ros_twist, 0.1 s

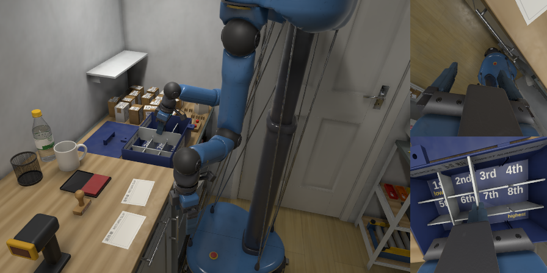R 417 24 928, 27 -1 -96, -1 -100 0, 3. L 160 510 940, 0 0 -100, 56 -83 0, 94. Base. Camera 11 1117 1639, 14 -83 -53, -98 -21 6

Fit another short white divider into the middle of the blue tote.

right_twist: {linear: {x: 0.000, y: 0.000, z: -0.043}, angular: {x: 0.00, y: 0.00, z: 0.00}}
right_gripper: {position: 0.000}
left_twist: {linear: {x: 0.000, y: 0.000, z: 0.000}, angular: {x: 0.00, y: 0.00, z: 0.00}}
left_gripper: {position: 0.094}
cmd_vel: {linear: {x: 0.000, y: 0.000}, angular: {z: 0.00}}
